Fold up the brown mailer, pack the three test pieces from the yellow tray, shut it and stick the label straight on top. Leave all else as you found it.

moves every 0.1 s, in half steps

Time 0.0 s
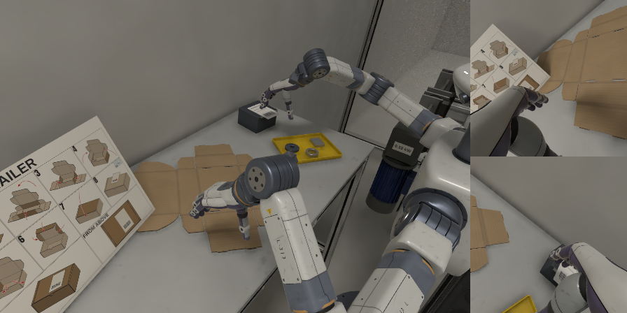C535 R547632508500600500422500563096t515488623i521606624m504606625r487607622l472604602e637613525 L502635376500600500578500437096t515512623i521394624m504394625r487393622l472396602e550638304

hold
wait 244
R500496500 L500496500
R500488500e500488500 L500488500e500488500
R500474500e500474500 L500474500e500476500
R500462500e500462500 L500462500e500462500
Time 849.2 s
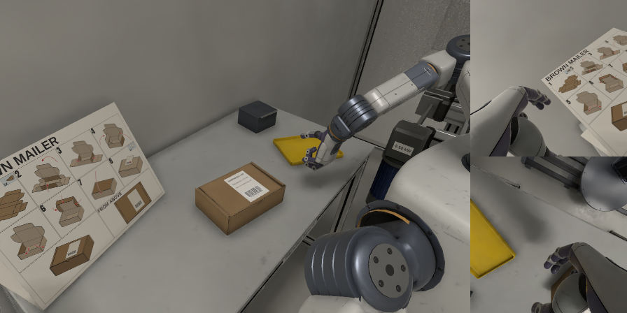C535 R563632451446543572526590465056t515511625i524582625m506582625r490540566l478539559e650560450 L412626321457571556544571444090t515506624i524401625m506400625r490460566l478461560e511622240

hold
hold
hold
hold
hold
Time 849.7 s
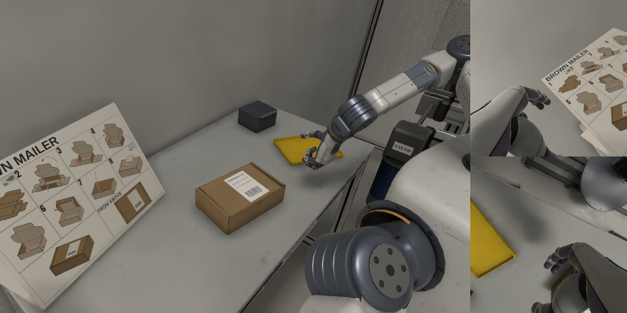C535 R563632451446543572526590465056t515511625i524582625m506582625r490540566l478539559e650560450 L412626321457571556544571444090t515506624i524401625m506400625r490460566l478461560e511622240

hold
hold
hold
hold
hold
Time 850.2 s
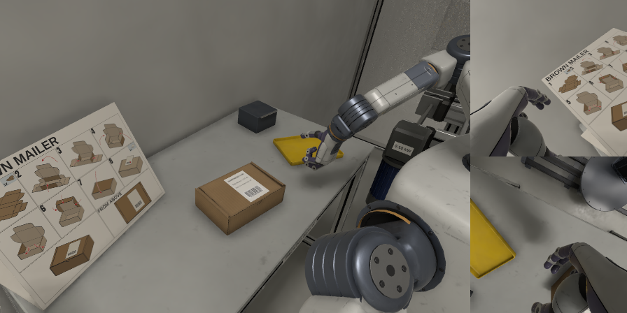C535 R563632451446543572525590465056t515511625i524582625m506582625r490540566l478539559e650560450 L412626321457571556544571444090t515506624i524401625m506400625r490460566l478461560e511622240

done
